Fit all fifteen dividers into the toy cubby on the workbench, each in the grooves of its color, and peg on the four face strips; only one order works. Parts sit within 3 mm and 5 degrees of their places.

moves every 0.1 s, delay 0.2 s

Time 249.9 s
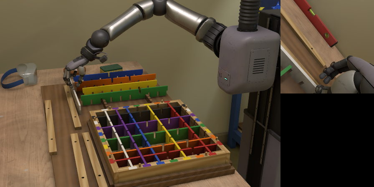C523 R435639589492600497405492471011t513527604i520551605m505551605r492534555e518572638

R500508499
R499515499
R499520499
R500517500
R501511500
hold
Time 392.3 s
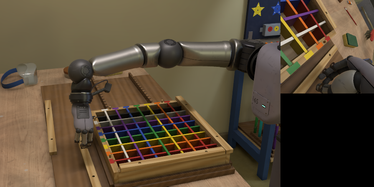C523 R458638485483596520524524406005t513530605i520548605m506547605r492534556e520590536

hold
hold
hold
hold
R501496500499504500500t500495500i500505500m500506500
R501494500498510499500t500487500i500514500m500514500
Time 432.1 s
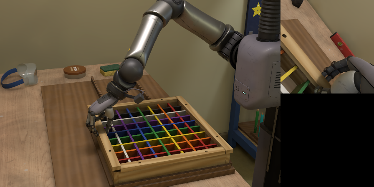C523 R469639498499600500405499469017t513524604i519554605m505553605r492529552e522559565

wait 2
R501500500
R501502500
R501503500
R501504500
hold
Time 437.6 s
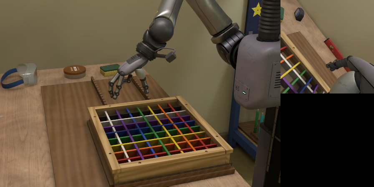C523 R490611505499600500405499469081t512489603i519586605m505590605r492533555e537543580

hold
hold
hold
hold
hold
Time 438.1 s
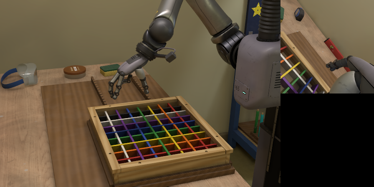C523 R490611505499600500405499469081t512489603i519587605m505590605r492533555e537543580

hold
hold
hold
hold
hold
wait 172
done
